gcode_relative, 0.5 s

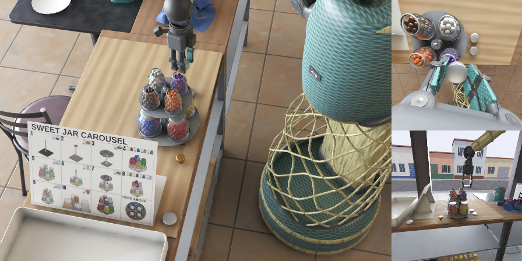R 564 -250 1091, 0 0 -100, -84 -54 0, 43. Base. Camera 1120 879 2388, -28 -53 -80, -87 50 -3

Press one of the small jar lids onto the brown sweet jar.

G91 G1 X97.3 Y40.8 Z14.0 A0.0 B0.0 C0.0 S28.6
